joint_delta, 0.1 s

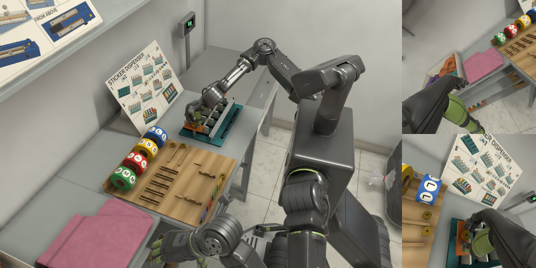R joints 108 45 -117 113 60 -79 103, 505 -227 868, -1 -1 -100, 87 -50 -1, 28, tips 14 26 124, 24 68 125, 5 68 125, -10 42 58, -22 41 53. L joints 141 107 -100 125 -91 96 -161, 311 439 1019, -1 0 -100, -100 0 1, 96, tips 15 12 123, 21 -106 124, 4 -106 125, -13 -107 122, -28 -104 102. Torso joints 327. Base. Camera 147 783 1792, 23 -70 -68, -95 -31 0

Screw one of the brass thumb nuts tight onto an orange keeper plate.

R521583482524489675241502t500499500i500501500m501500500r500499505l500499504 L500500500499500500499500 B500500500
